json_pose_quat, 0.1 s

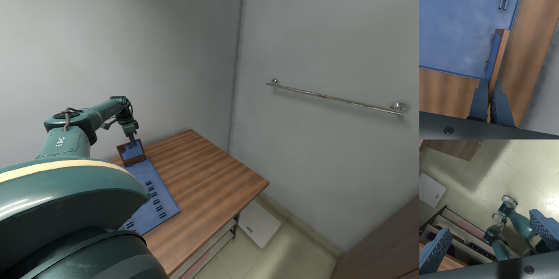R 370 -278 372, -1 -1 -100, -76 -65 1, 110. L 327 750 132, 0 0 -100, 24 97 0, 6. Base. Head 40 34. Camera 97 57 573, 63 53 -56, 64 -77 0
{"right": {"position": [0.370, -0.278, 0.372], "rotation": [0.004, 0.907, -0.421, -0.001], "gripper": 0.110}, "left": {"position": [0.327, 0.750, 0.132], "rotation": [0.001, 0.120, 0.993, 0.000], "gripper": 0.006}, "base": [0.000, 0.000, 0.000], "head": [0.699, 0.593]}

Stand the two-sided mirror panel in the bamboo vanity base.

{"left": {"position": [0.327, 0.750, 0.135], "gripper": 0.000}}
